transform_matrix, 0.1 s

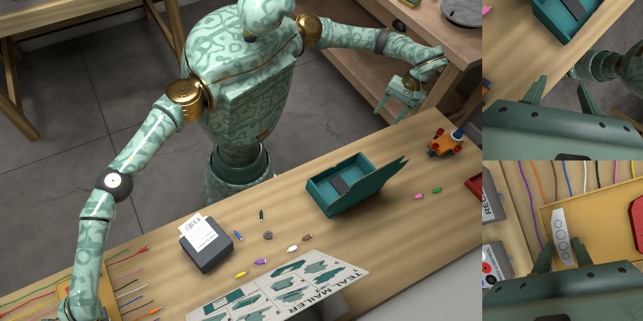R 371 -789 26, -5 -23 -97, -97 23 0, 39. L 440 291 161, -6 -35 -94, -93 -32 18, 60. Base. Camera 714 -529 1027, -43 33 -84, 63 78 -2
right matrix: -0.221 -0.974 -0.052 0.371 -0.946 0.227 -0.233 -0.789 0.239 -0.002 -0.971 0.026; gripper: 0.039
left matrix: 0.362 -0.930 -0.064 0.440 -0.881 -0.320 -0.348 0.291 0.303 0.182 -0.935 0.161; gripper: 0.060
base: 0.000 0.000 0.000

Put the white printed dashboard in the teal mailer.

right matrix: -0.221 -0.974 -0.052 0.371 -0.945 0.227 -0.234 -0.790 0.239 -0.003 -0.971 0.020
left matrix: 0.363 -0.930 -0.064 0.440 -0.881 -0.320 -0.348 0.291 0.303 0.182 -0.935 0.161
